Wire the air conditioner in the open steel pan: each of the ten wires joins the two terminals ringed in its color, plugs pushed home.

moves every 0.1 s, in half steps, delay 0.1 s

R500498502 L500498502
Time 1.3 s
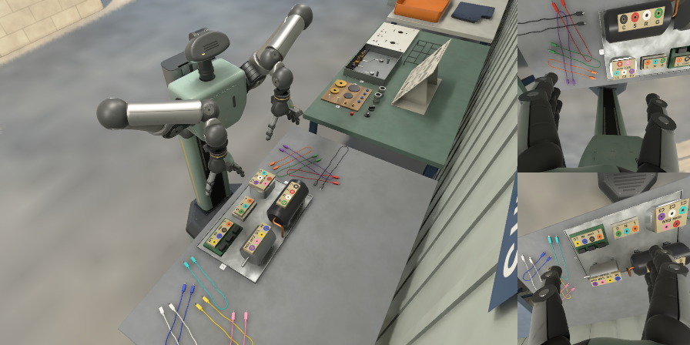C550 R453738446500600499573501568126t500425645i523574647m500574647r477574647e379657450 L511726506500600499427500432126t500576645i523426647m500426647r477426647e533647580

B501496502
B503487506
B505475512
R494502496 L494500496 B508462518
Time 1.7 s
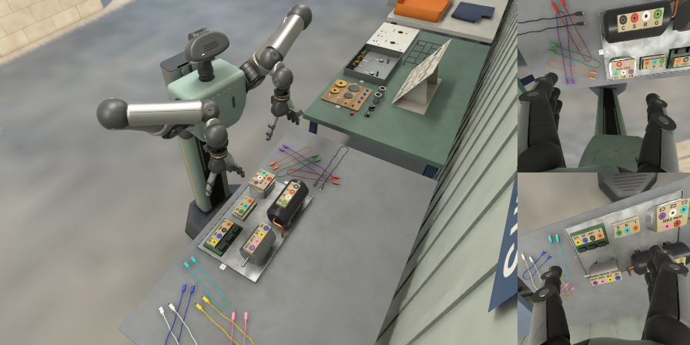C550 R454737443499600499572501570126t500425645i523574647m500574647r477574647e379657445 L510726505500600499428499430126t500576645i523426647m500426647r477426647e529647578

B511452523
B513445527
B514439530
B514438531
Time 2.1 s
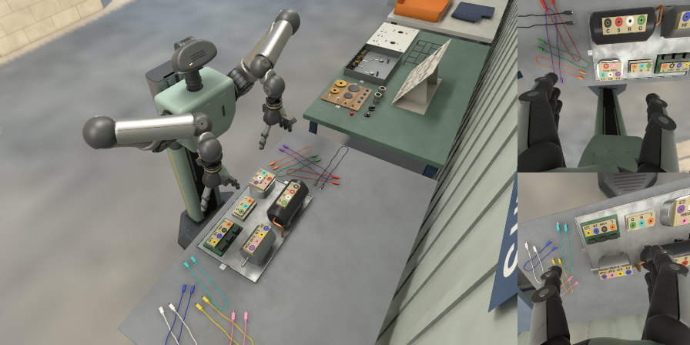C550 R450738427500600499567501574126t500425645i523574647m500574647r477574647e376657429 L502726492500600499433500426126t500576645i523426647m500426647r477426647e519647569

B514438530
B513443528
B512447526
B510456522
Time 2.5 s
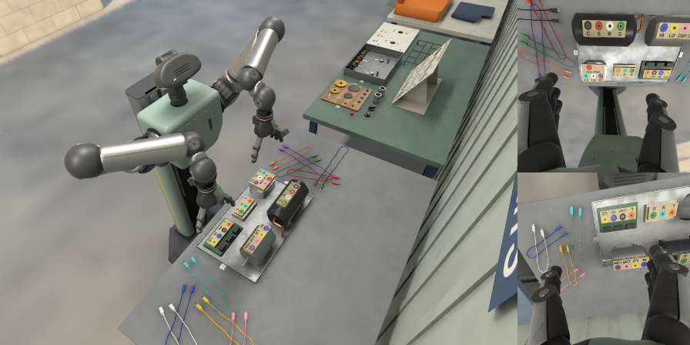C550 R447738405500600499559501580126t500425645i523574647m500574647r477574647e374657396 L493726475500600500441500419126t500576645i523426647m500426647r477426647e501647552

B507467516
B504479511
B502490505
hold
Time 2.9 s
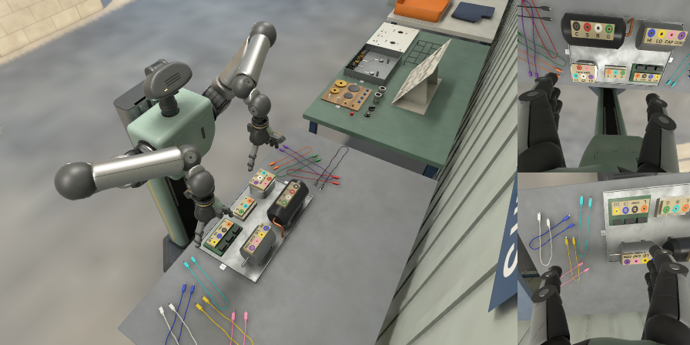C550 R447738397500600500557500582126t500425645i523574647m500574647r477574647e374657386 L490726468500600500444500417126t500576645i523426647m500426647r477426647e496647547

hold
hold
hold
hold
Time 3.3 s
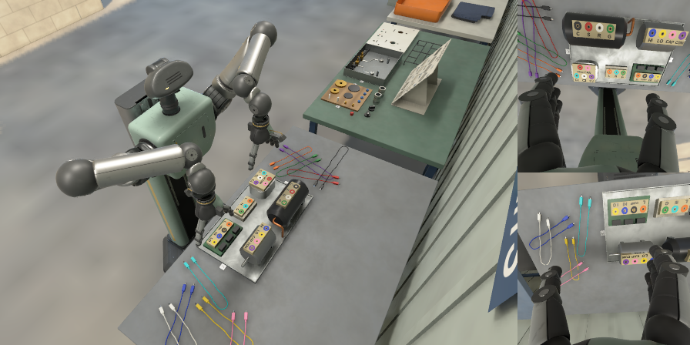C550 R447738398500600499557501582126t500425645i523574647m500574647r477574647e374657386 L490726469500600499444500417126t500576645i523426647m500426647r477426647e495647546

hold
hold
hold
R500496504 L500496504
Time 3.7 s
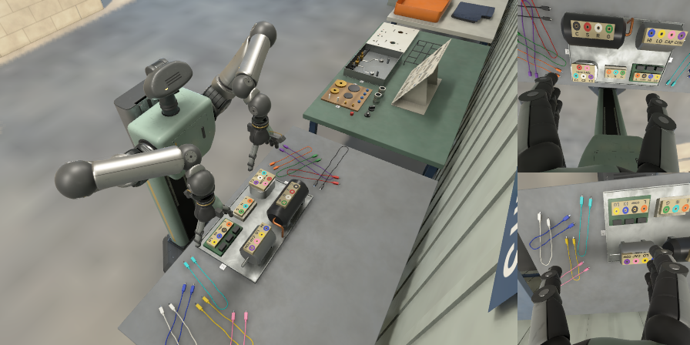C550 R447738397500600499557501582126t500425645i523574647m500574647r477574647e373657386 L490726469500600499444500417126t500576645i523426647m500426647r477426647e495647546

R498488502e504488500 L498488502e500490498
R498474502e504474500 L498474502e502476496
R498460502e504462500 L498460502e502462496
R498450502e504456502 L498452502e498456498
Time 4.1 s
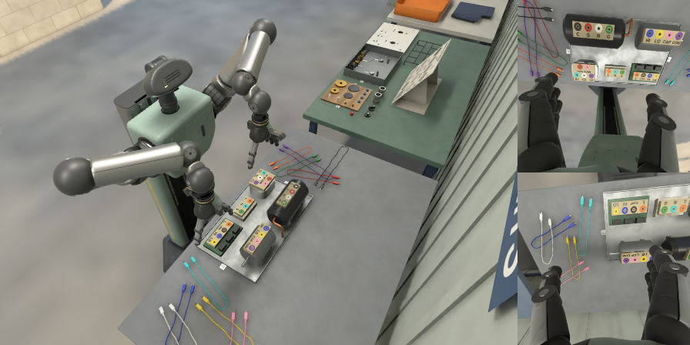C550 R447734397500600499557501582126t500425645i523574647m500574647r477574647e373654386 L490722469500600499444500417126t500576645i523426647m500426647r477426647e495645546

R498444502e502454504 L498446502e494454498
R498452504e504458502 L498454502e498458498
R500460502e504460500 L500460502e502460498
R500462502e504460500 L500460502e502462498
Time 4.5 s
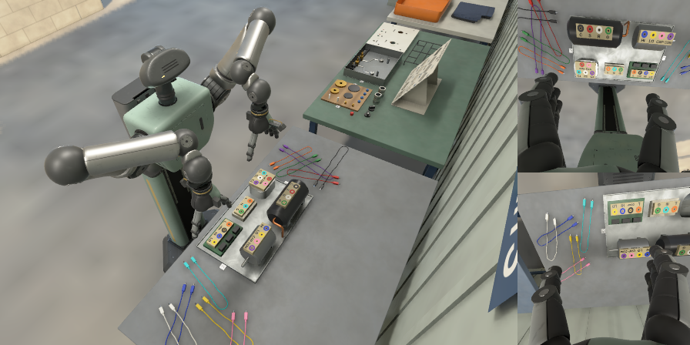C550 R447723398500600499557501582126t500425645i523574647m500574647r477574647e373645386 L490712469500600499444500417126t500576645i523426647m500426647r477426647e494635546

R500458502e504458500 L500456502e502460498
R498458502e504460500 L498458504e502460498
R498456502e504458500 L498458504e500458498
R498454502e504458500 L498456502e500458498
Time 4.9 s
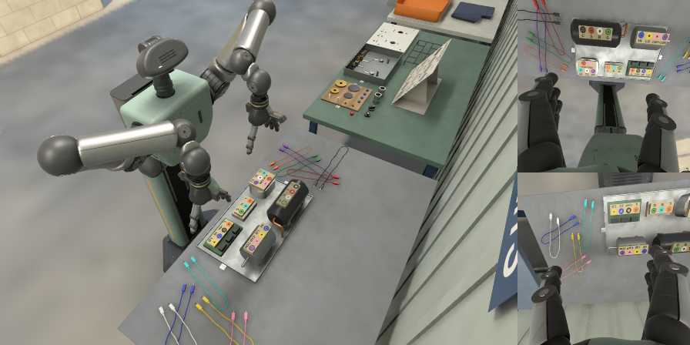C550 R447714397500600499557501582126t500425645i523574647m500574647r477574647e373634386 L490702469500600499444500417126t500576645i523426647m500426647r477426647e494624546

R498456504e504458500 L498458502e502458496
R498460504e504460500 L498460502e502460496
R500460502e504460500 L498460502e502460496
R500466502e506462496 L498466502e506462496
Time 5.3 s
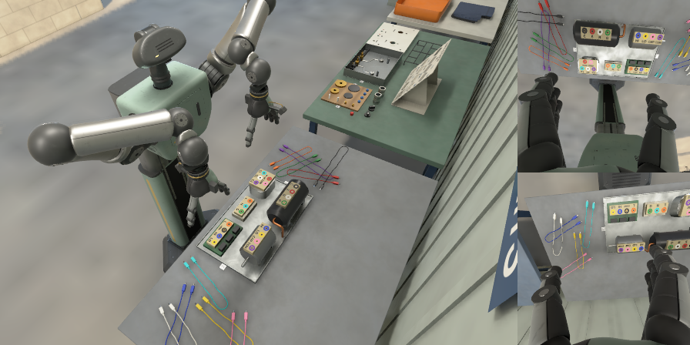C550 R447705397500600499557501582126t500425645i523574647m500574647r477574647e373625386 L490693469500600499444500417126t500576645i523426647m500426647r477426647e494615546

R498480502e506474496 L498482504e508474496
L500494504
hold
hold
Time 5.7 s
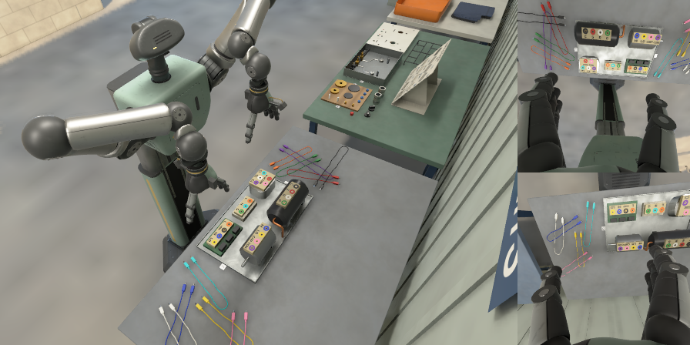C550 R447703397500600499557501582126t500425645i523574647m500574647r477574647e374622385 L490691469500600499444500417126t500576645i523426647m500426647r477426647e495612546

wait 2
Li500499500r500499500
Li500492496r500492496
Li500484492r500484492
Li500481489r500481489
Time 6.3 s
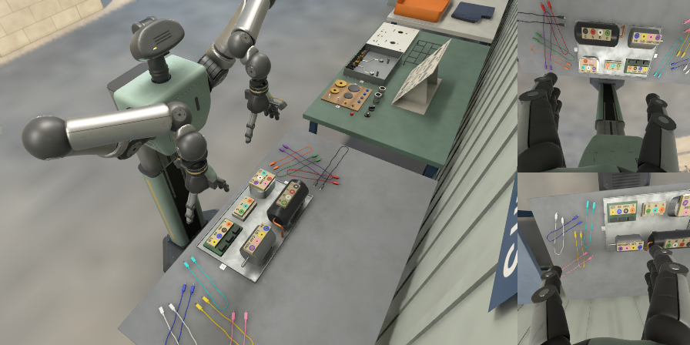C550 R447702397500600499557501582126t500425645i523574647m500574647r477574647e373622386 L490691469500600499444500417126t500576645i523424646m500426647r477424646e495612546

Li500485491r500485491
Li500487491r500487491
Li500490493r500490493
Li500493494r500493494
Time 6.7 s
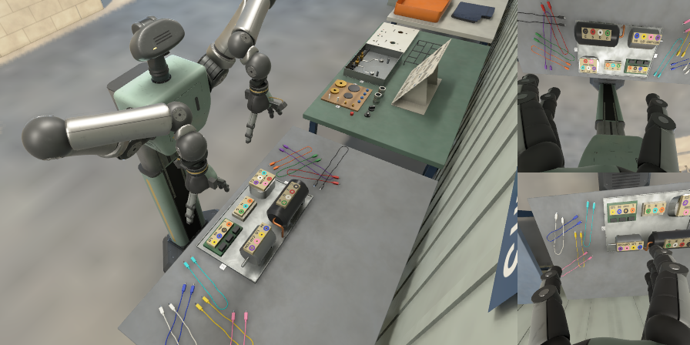C550 R447702397500600499557501582126t500425645i523574647m500574647r477574647e373622386 L490691469500600499444500417126t500576645i523404635m500426647r477404635e495612546

hold
Ri500502499r500502499 Li500498498r500498498
Ri500509496r500509496 Li500496496
Ri500514493r500514493 Li500496496r500497498
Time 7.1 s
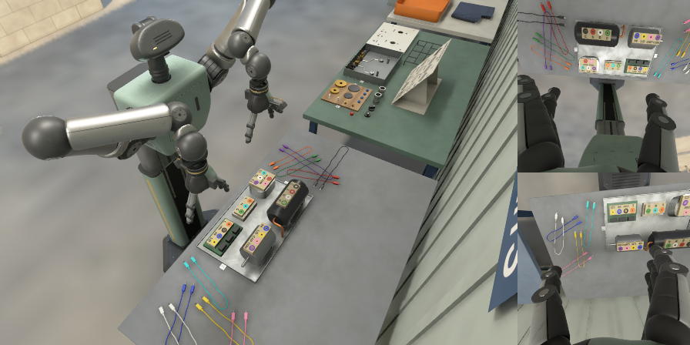C550 R447702397500600499557501582126t500425645i523574647m500574647r477574647e373622386 L490691469500600499444500417126t500576645i523400632m500426647r477400632e495612546

Ri500522487r500522487 Lr500496497
Lr500498498
Ri500513491r500513491
Ri500508494r500508494
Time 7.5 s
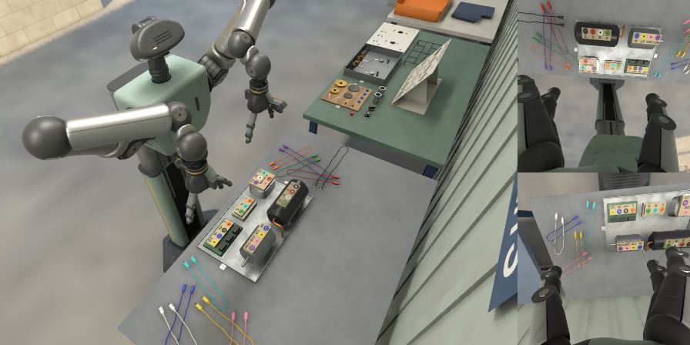C550 R447702397500600499557501582126t500425645i523594636m500574647r477594636e373622386 L490691469500600499444500417126t500576645i523400632m500426647r477398629e495612546

Ri500506495r500506495 Lr500498498
hold
R502510498500496500500t500503500m500497500 L505502510496502498500t500497500i500497497m500503500r500498498
R507532486502488498500t500507500m500494500 L518508527488504497500t500494500m500507500
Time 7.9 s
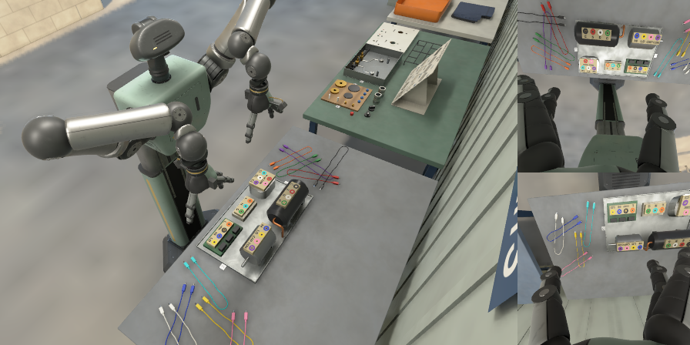C550 R447702397500600499556501583126t500424645i523602629m500574647r477602629e374622385 L490691469501600499443500418126t500575645i523400632m500426647r477400631e496612547

R512556473502476496500t500509500m500491500 L535514544478508493500t500491500m500509500
R520580463504462494500t500511500m500490500 L548520561465510492500t500489500i500497497m500510500
R524592457504452492500t500510500m500489500e515562453 L556524573458510494500t500490500m500510500
R522592457503446490500t500508500m500489500e511570451 L558526575456506501500t500492500m500511500e524612671
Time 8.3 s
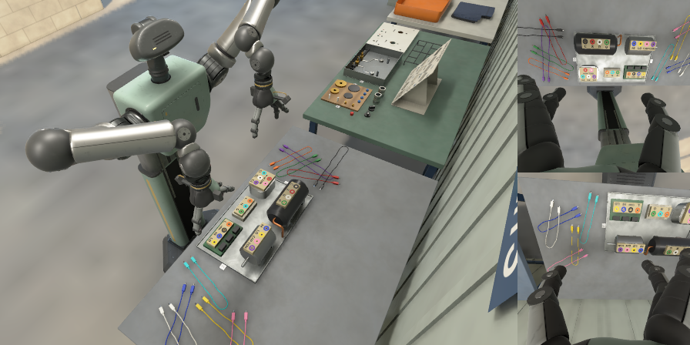C550 R450717390502600503537497593110t500435645i523603629m500562647r477603629e377631378 L498694478505598479438487422110t500565645i523401632m500437647r477400632e503625574

R520588457505444490500t500506499m500489499e509578451 L558528575458502504500t500494500m500511500e511634658
R517586455505440488500t500506499m500489499e512580457 L561528581466500504500t500494500m500511500e508656632
R517588453505438488500t500506499m500489499e514580463 L565530586476498503500t500494499m500511499
R517586453505436488500t500507500m500489495e516574471 L567532586484498507500t500493499m500511494
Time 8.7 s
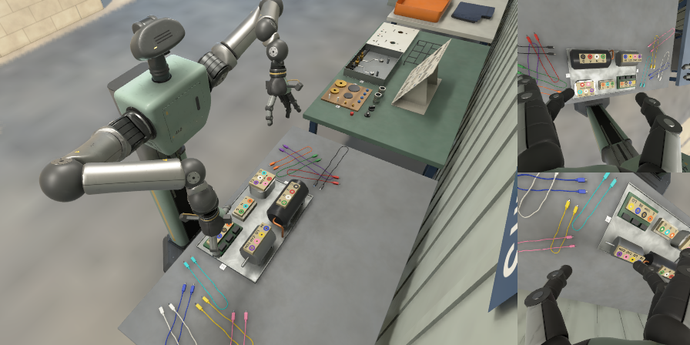C550 R455734382506599508500492600091t500442645i523603629m500551646r477603629e378644370 L510699492502589455437466430092t500558646i523401633m500449647r477400632e504648598

R518582457505436488500t500508500m500489490e523564479 L563530579491498511500t500492499m500511490
R518582457505436488500t500509500m500489487e529562482 L556524569493498514500t500492500m500511487
R518580457503436488500t500509497m500490489e539558488 L545518556495496516500t500491497m500510489
R518582457503436488500t500509493m500490493e544556491 L532514542497496514500t500491494m500510493
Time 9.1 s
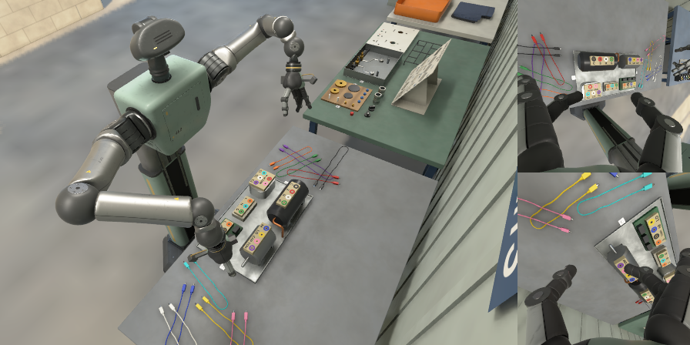C550 R460755371508598518448488585066t500451645i523603629m500534635r477603629e385662364 L525706511495584445442453434066t500549645i523401633m500466635r477400632e499673613

R518582457505438490500t500509491m500490497e556554497 L522510531497498510500t500490491m500510497
R518584457505438490500t500509488m500490499e566556502 L509504516t500491488m500510499
R517592453505436488500t500510489m500495500e577556510 Lt500490489m500505500
R519598449505436488500t500510492m500495500e591562519 Lt500490492m500505500
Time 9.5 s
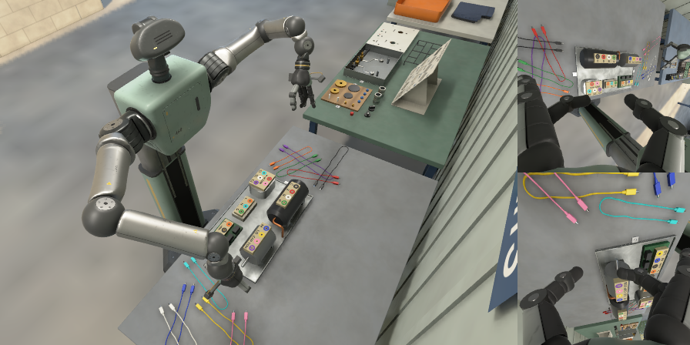C550 R463771363505597525418489557045t500462636i523603629m500524631r477603629e394670364 L529708516490582443446448434045t500538637i523401633m500476631r477400632e498676614

R521598449503442490500t500508496e600574532 Lt500492496
R521592453502452492500t500507499e603586542 Lt500493499m500503500
R518580459502462492500t500506501e597590551 Lt500494501
R512560469502478494500t500506501e577578554 Lt500494501
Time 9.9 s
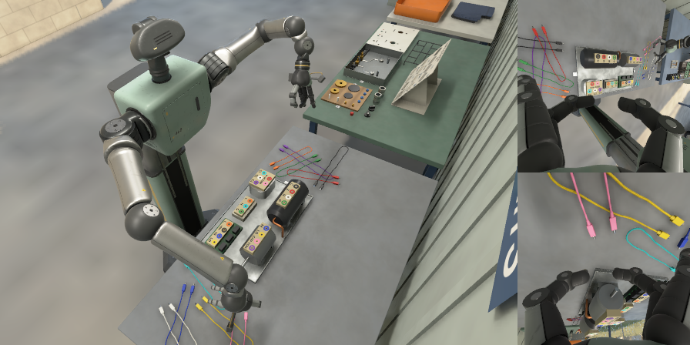C550 R468792352499595531402493517030t500472628i523603629m500519631r477603629e415686371 L529708516491582444446448434030t500528628i523401633m500480631r477400632e498676614

R507540480500488496500e557562547
R501518488498494498500t500504500 Lt500496500
R500502496t500501499i500499501m500495498r500499501 Lt500499498i500497497m500505498r500498498
Rt500499500i500500501m500499500r500500501 Lt500501500i500496496m500501500r500497497
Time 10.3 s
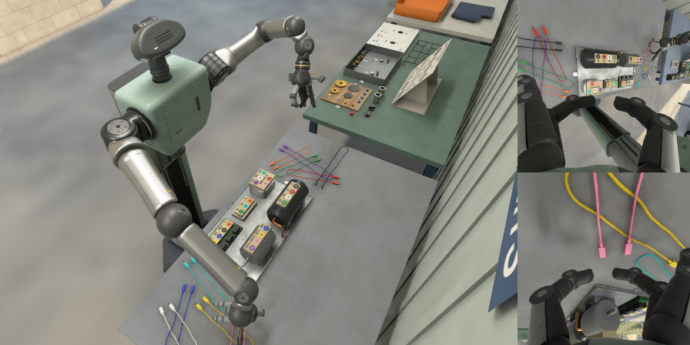C550 R471801348498595532400496505024t500477629i523603629m500519631r477603629e426699379 L529708516491582444446448434024t500523629i523401633m500481631r477400632e498676614

Rt500502500 Lt500499500m500499500r500496496
Rt500502500m500502501 Li500496496r500496496
Lt500498500
R494498502i500501499r500501499 L496496500
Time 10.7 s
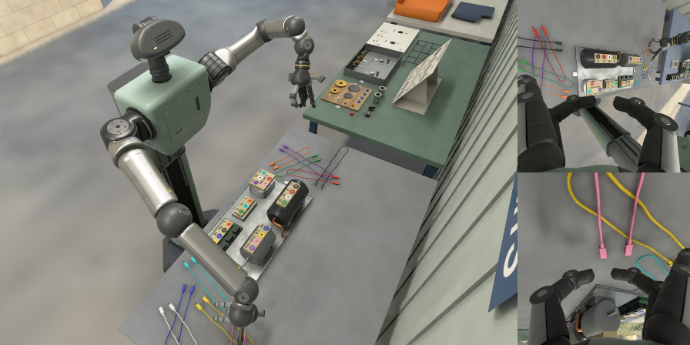C550 R471801347498595531400496505022t500479629i523602630m500518630r477602630e426698379 L529708516491582444446448434023t500522629i523402633m500482630r477400632e498676614

R492496502
Li500496496
hold
hold
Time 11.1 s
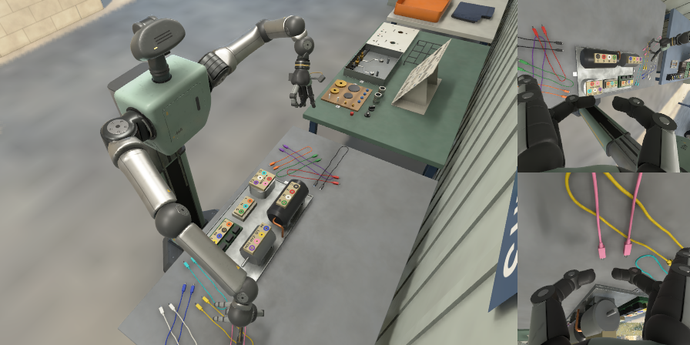C550 R470801347498595531400496505021t500479629i523601630m500518630r477601630e426698379 L529708516491582444446448434022t500521629i523402633m500481630r477400632e498676614

R496508502500498500500
R496518502 Li500496496
R496526500500498500500
R496530500500498500500
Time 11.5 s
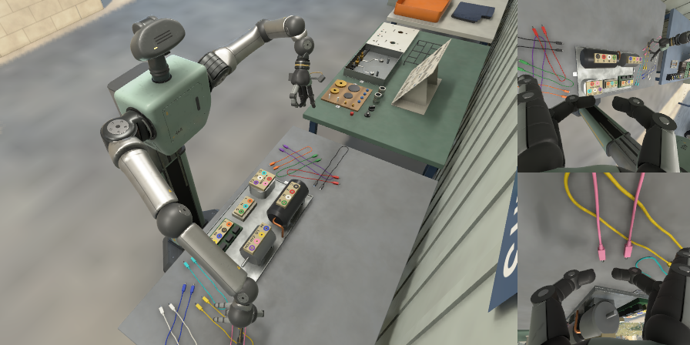C550 R470803347497595531400496505021t500479629i523601630m500518631r477601630e427700380 L529708516491582444446448434022t500521629i523402634m500481630r477400632e498676614

R496532502
R496530504
R496520502 Li500496496
R496508502
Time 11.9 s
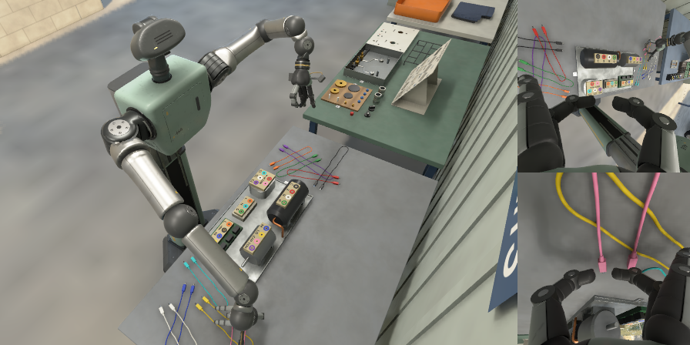C550 R470810347497595531400495504021t500479629i523601630m500518631r477601630e429707384 L529708516491582444446448434022t500521629i523403634m500481630r477400632e498676614

R502502500500502498500
R508500500500506498500
R512498499500510500500 Li500496497
R514498499500510500500
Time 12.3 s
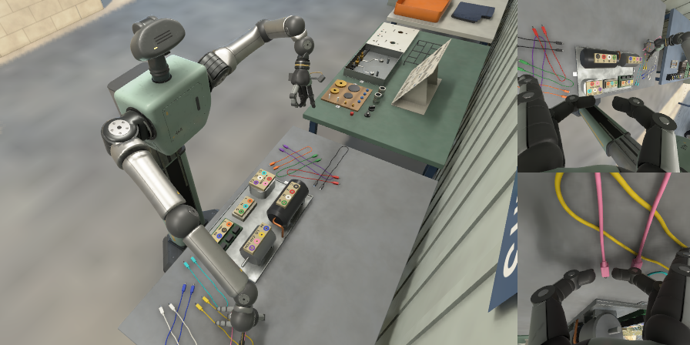C550 R472811347498595531400496507021t500479629i523601630m500518631r477601630e430710386 L529708516491582444446448434022t500521629i523403634m500481630r477400632e498676614

R506502502500506500500
R494508502 Li500496496
R492510502
R494508502 Li500496497
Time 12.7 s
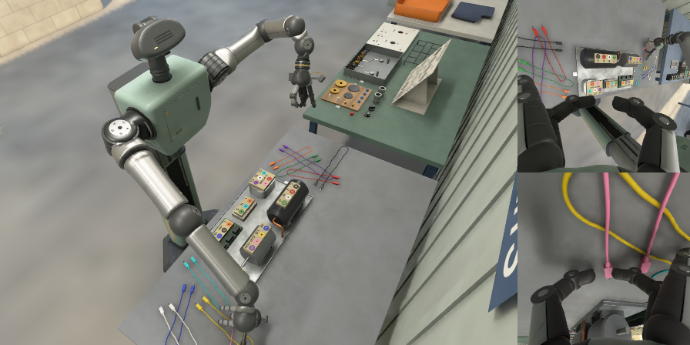C550 R473812347499595531401496510022t500479629i523601630m500519631r477601630e430712387 L529708516491582444446448434022t500521629i523400632m500481630r477400632e498676614

Li500498498
R494502502i500502498 Li500496496
Ri500504496 Li500498498
Rt500503500i500501499m500497500
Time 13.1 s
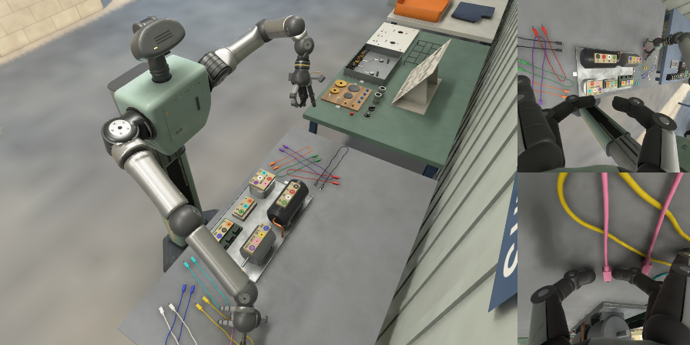C550 R473813347499595531401496511021t500480628i523602630m500519631r477601630e430713388 L529708516491582444446448434022t500521629i523399630m500481630r477400632e498676614

Rt500504500m500495500
hold
Rt500503501m500495500
Rt500503501m500495500
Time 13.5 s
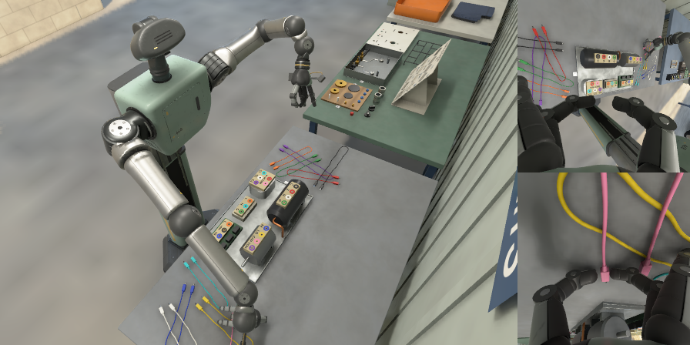C550 R473814347499595531401496511015t500483628i523603629m500515631r477601630e430713388 L529708516491582444446448434022t500521629i523397629m500481630r477400632e498676614

Rt500503501m500495500
Rt500503500m500498500
Rt500500499i500499500m500498498r500501499
Rt500501498i500496503m500495496r500497502
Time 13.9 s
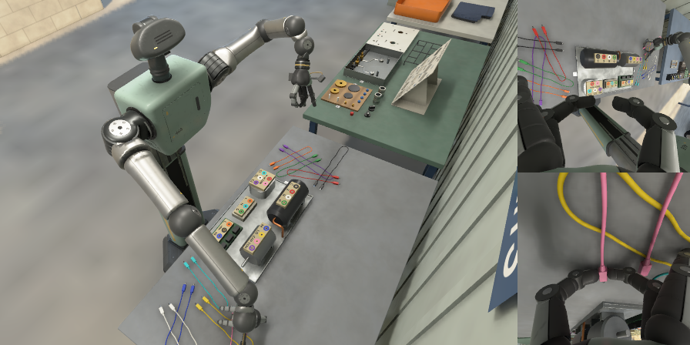C550 R473813347499595531401496511009t500485629i523602629m500512631r477601630e430713388 L529708516491582444446448434022t500521629i523397629m500481630r477400632e498676614

Ri500494505r500495505
Rt500503499i500493506m500494498r500494505
Ri500492506m500495499r500496503
Ri500492506r500496503
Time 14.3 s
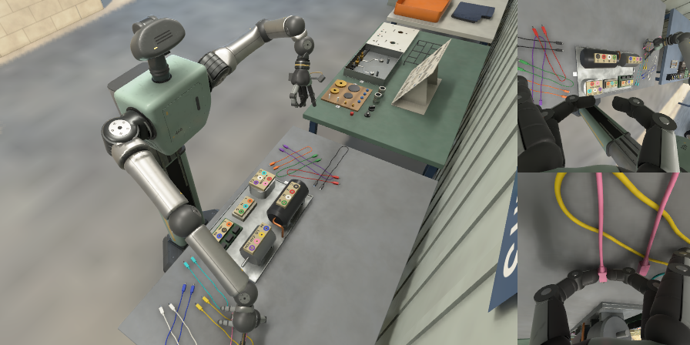C550 R473813347498595531401495511008t500485628i523600632m500510630r477596635e430713388 L529708516491582444446448434022t500521629i523397629m500481630r477400632e498676614

hold
Rm500495497r500497502
R502492502t500506497i500495504m500490494r500499501
R502474502t500510494m500484489e502482492
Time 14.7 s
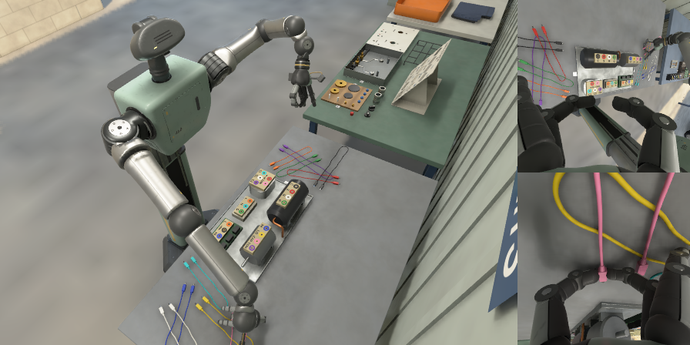C550 R472813347498595531401494511008t500485628i523598633m500510631r477592638e430713388 L529708516491582444446448434022t500521629i523397629m500481630r477400632e498676614

R500450500502502494500t500513492i500496503m500480486r500498501e497464482
R496422498504504496500t500511494i500498501m500483489
R494400496506506496500t500510495i500499501m500484491r500498501
R492390494508508494500t500511494m500482489r500495503
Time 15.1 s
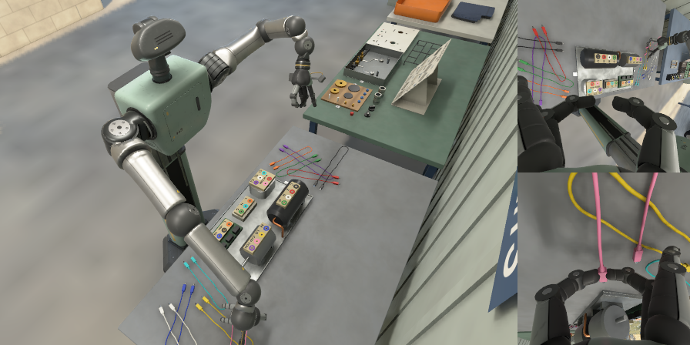C550 R473800346501595533401496512007t500486628i523588641m500510630r477589640e428700381 L530708516491582444446448434022t500521629i523397629m500481630r477400632e498676614

R490388493508508494500t500512493i500502499m500480487r500494503
R489386491506506492500t500513492m500479486
R489388491501504490500r500496502e438420462
R487388491497504490500t500512493m500481488r500495502e432424466
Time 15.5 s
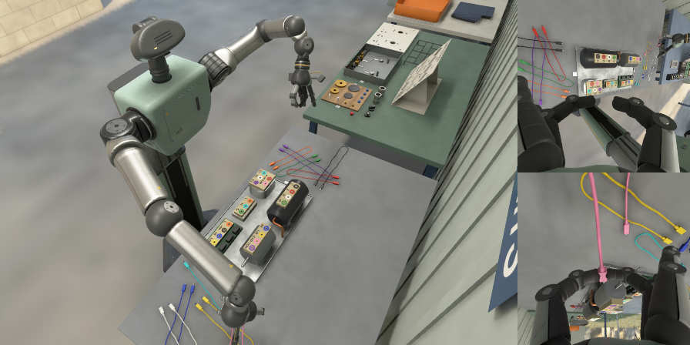C550 R473780344507593536401501517006t500486628i523589640m500510630r477584642e420687374 L529708516491582444446448434022t500521629i523397629m500481630r477400632e498676614

R487386489493504488500t500508496i500499501m500487492r500494503e428426474
R489390489489502489500t500506497m500490494e433430482
R491388488485500489500e441432491
R491386490483498489500e444436497
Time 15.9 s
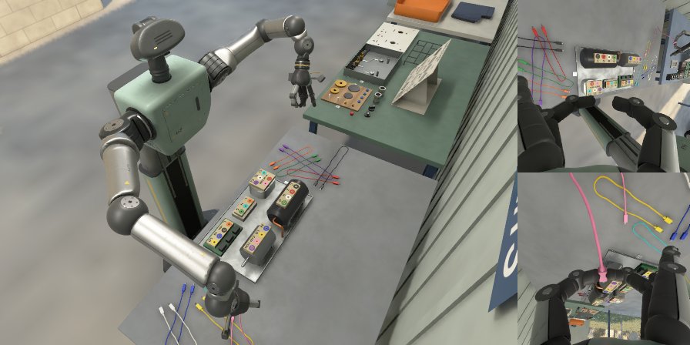C550 R471756341516594531402510519007t500486628i523588641m500510631r477578645e403670367 L529708516491582444446448434022t500521629i523397629m500481630r477400632e498676614

R494386492479498489500i500502499e448442501
R494386494475496489500e450440507
R496386496473494490500e457438513
R496388496471494492500
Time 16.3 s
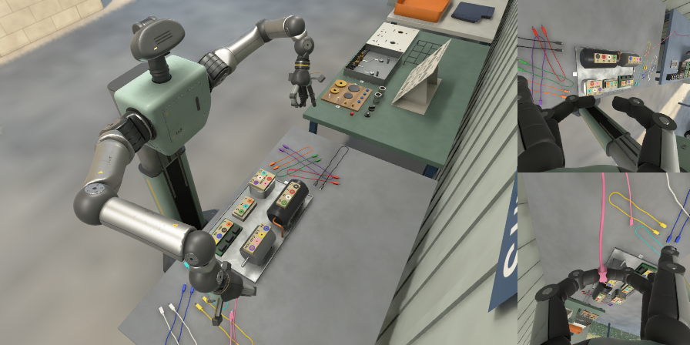C550 R470728339524596514403523513007t500486628i523588641m500510631r477577646e387653367 L529708516491582444446448434022t500521629i523397629m500481630r477400632e498676614

R496388498468492494500
R498388500464490496500
R500388502462490496500e480436529
R498386502460492496500e480432535
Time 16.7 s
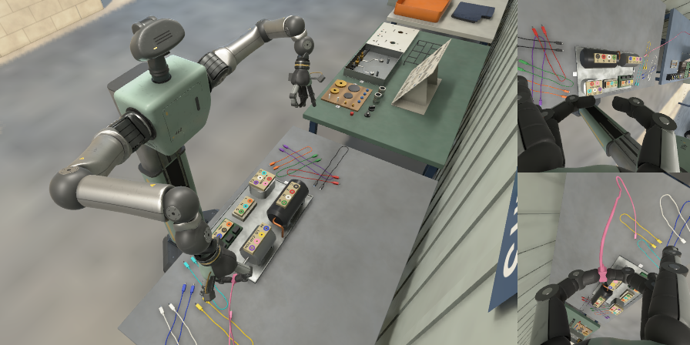C550 R469707338528596495404529502007t500486628i523589640m500510631r477577646e381645370 L529708516491582444446448434022t500521629i523397629m500481630r477400632e498676614

R496386502460492494500e480444531
R498386502459490492500e480456527
R498392500463490490500e475466523
R498400500469492484500
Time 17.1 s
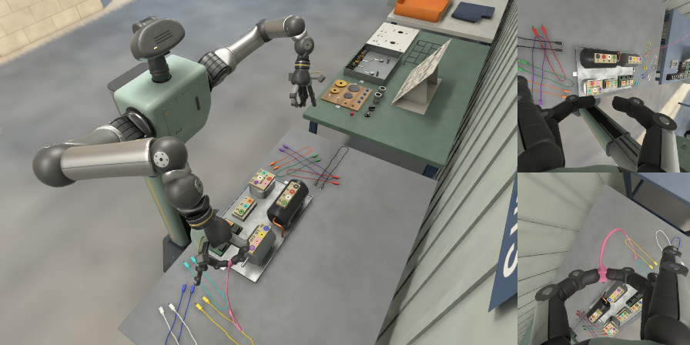C550 R470683337534589469406531487007t500486628i523589640m500510631r477577646e376633376 L529708516491582444446448434022t500521629i523397629m500481630r477400632e498676614

R496414500475492481500
R496432498483492483500
R496454498489494489500
R498482500
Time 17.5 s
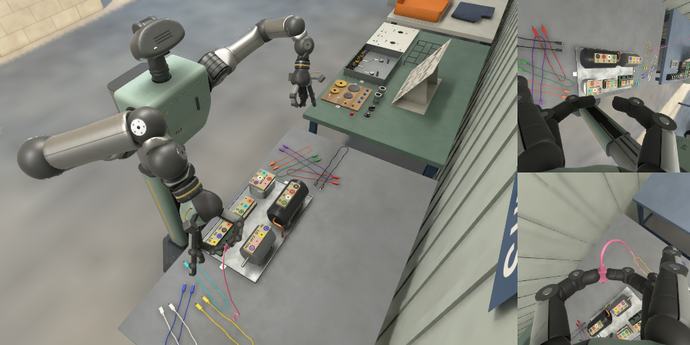C550 R470664337547576455412539474007t500486628i523589640m500510631r477577646e368630379 L529708516491582444446448434022t500521629i523397629m500481630r477400632e498676614

R500496500498500498500
hold
hold
R494498502
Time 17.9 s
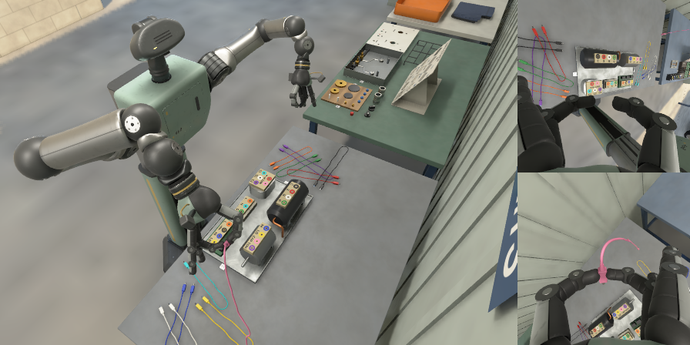C550 R470662337549574454413540472007t500486628i523589640m500510631r477577646e367631379 L529708516491582444446448434022t500521629i523397629m500481630r477400632e498676614

hold
hold
hold
hold
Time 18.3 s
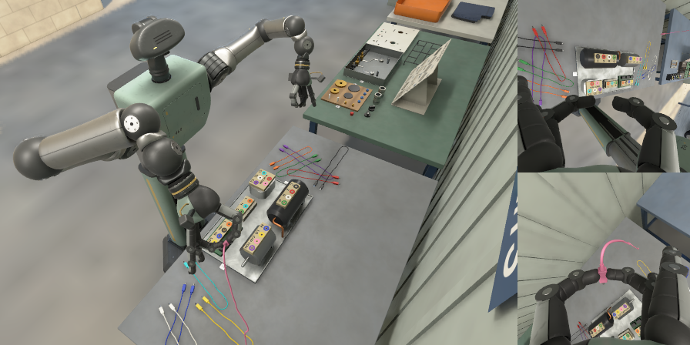C550 R470661337549574454413540473007t500486628i523589640m500510631r477577646e367631379 L529708516491582444446448434022t500521629i523397629m500481630r477400632e498676614

hold
hold
hold
hold
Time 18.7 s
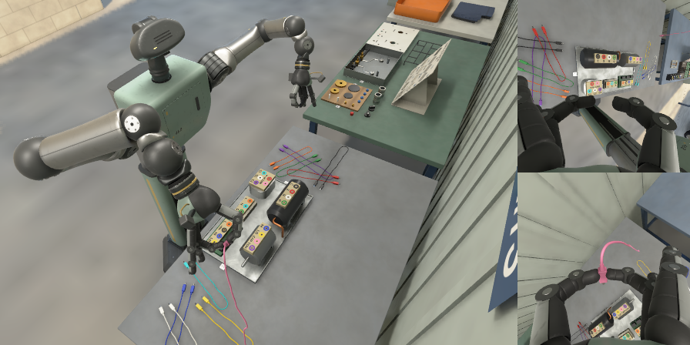C550 R470662337549574454413540473007t500486628i523589640m500510631r477577646e367631379 L529708516491582444446448434022t500521629i523397629m500481630r477400632e498676614

hold
hold
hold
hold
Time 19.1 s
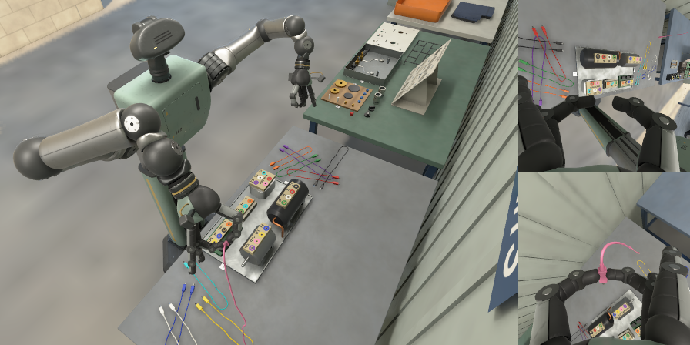C550 R470661337549574454413540473007t500486628i523589640m500510631r477577646e367631379 L529708516491582444446448434022t500521629i523397629m500481630r477400632e498676614

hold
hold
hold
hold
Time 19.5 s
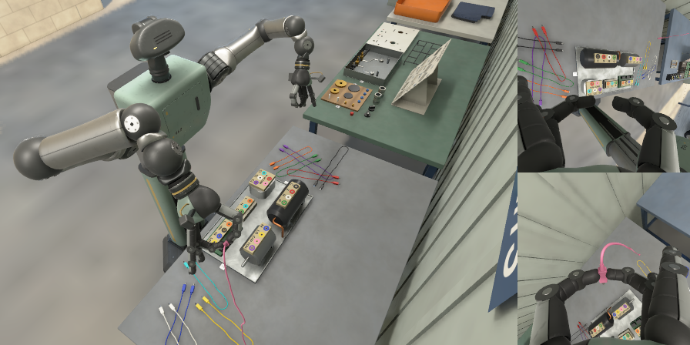C550 R470661337549574454413540473007t500486628i523589640m500510631r477577646e367631379 L529708516491582444446448434022t500521629i523397629m500481630r477400632e498676614

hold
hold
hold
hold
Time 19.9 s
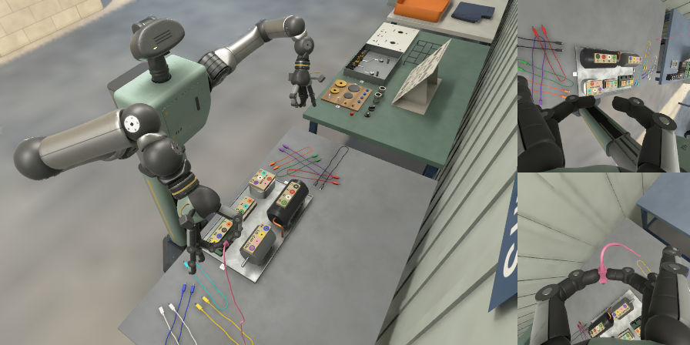C550 R470661337549574454413540473007t500486628i523589640m500510631r477577646e367631379 L529708516491582444446448434022t500521629i523397629m500481630r477400632e498676614

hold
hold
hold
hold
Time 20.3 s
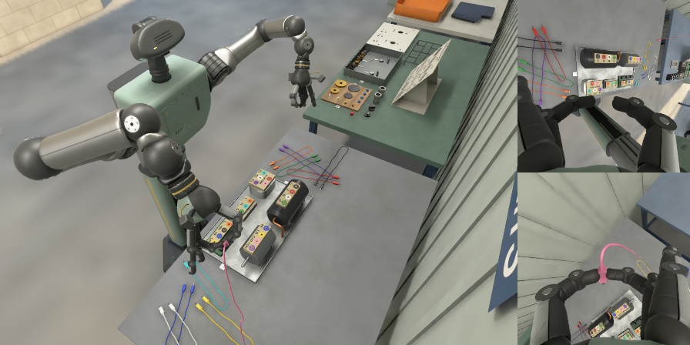C550 R470661337549574454413540473007t500486628i523589640m500510631r477577646e367631379 L529708516491582444446448434022t500521629i523397629m500481630r477400632e498676614

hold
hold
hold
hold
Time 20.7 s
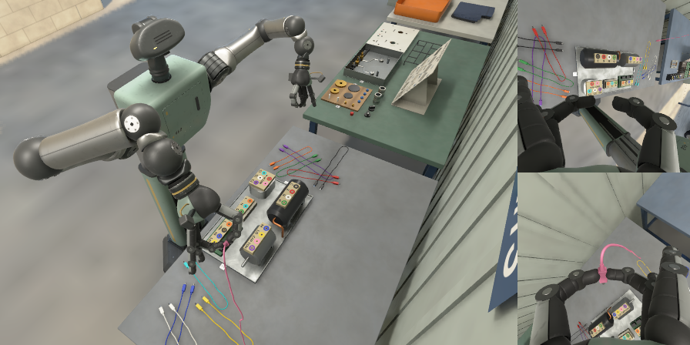C550 R470661337549574454413540473007t500486628i523589640m500510631r477577646e367631379 L529708516491582444446448434022t500521629i523397629m500481630r477400632e498676614

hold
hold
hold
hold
